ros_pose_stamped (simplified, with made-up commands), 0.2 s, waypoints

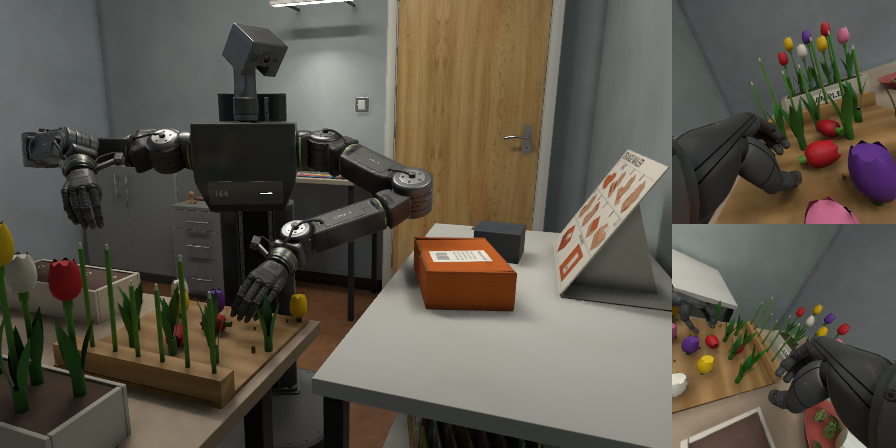R 440 -248 198, 19 24 -95, 93 27 26, 18, tips 13 24 104, 18 54 105, 3 55 106, -10 55 102, -23 57 92. L 542 38 45, 31 -49 -81, -91 8 -40, 31, tips 12 -17 104, 17 -62 106, 3 -61 105, -10 -62 102, -23 -63 92. Base. Camera 1402 179 413, -97 4 -23, 4 100 0
right_pose: {position: {x: 0.4396, y: -0.2481, z: 0.1978}, orientation: {x: 0.582, y: 0.798, z: 0.157, w: 0.007}}
right_gripper: {position: 0.0181}
right_thumb: {thumb_x: 0.0126, thumb_y: 0.0238, thumb_z: 0.1044}
right_index: {index_x: 0.0181, index_y: 0.0540, index_z: 0.1053}
right_middle: {middle_x: 0.0029, middle_y: 0.0551, middle_z: 0.1056}
right_ring: {ring_x: -0.0102, ring_y: 0.0554, ring_z: 0.1018}
right_little: {little_x: -0.0232, little_y: 0.0566, little_z: 0.0916}
left_pose: {position: {x: 0.5416, y: 0.0378, z: 0.0449}, orientation: {x: 0.605, y: -0.734, z: 0.305, w: 0.038}}
left_gripper: {position: 0.0314}
left_thumb: {thumb_x: 0.0124, thumb_y: -0.0175, thumb_z: 0.1042}
left_index: {index_x: 0.0171, index_y: -0.0619, index_z: 0.1056}
left_middle: {middle_x: 0.0031, middle_y: -0.0611, middle_z: 0.1054}
left_ring: {ring_x: -0.0104, ring_y: -0.0618, ring_z: 0.1023}
left_little: {little_x: -0.0232, little_y: -0.0634, little_z: 0.0920}
base: {forward: 0.0000, left: 0.0000, turn_left: 0.000}

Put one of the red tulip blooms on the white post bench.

right_pose: {position: {x: 0.4396, y: -0.2482, z: 0.1977}, orientation: {x: 0.581, y: 0.798, z: 0.157, w: 0.007}}
right_thumb: {thumb_x: 0.0124, thumb_y: 0.0238, thumb_z: 0.1043}
right_middle: {middle_x: 0.0029, middle_y: 0.0550, middle_z: 0.1056}
right_little: {little_x: -0.0233, little_y: 0.0563, little_z: 0.0916}
left_pose: {position: {x: 0.5431, y: 0.0369, z: 0.0433}, orientation: {x: 0.605, y: -0.733, z: 0.308, w: 0.040}}
left_gripper: {position: 0.0316}
left_thumb: {thumb_x: 0.0125, thumb_y: -0.0173, thumb_z: 0.1043}
left_middle: {middle_x: 0.0031, middle_y: -0.0613, middle_z: 0.1055}
left_ring: {ring_x: -0.0103, ring_y: -0.0617, ring_z: 0.1023}
left_little: {little_x: -0.0231, little_y: -0.0636, little_z: 0.0920}
base: {forward: 0.0000, left: 0.0002, turn_left: 0.000}
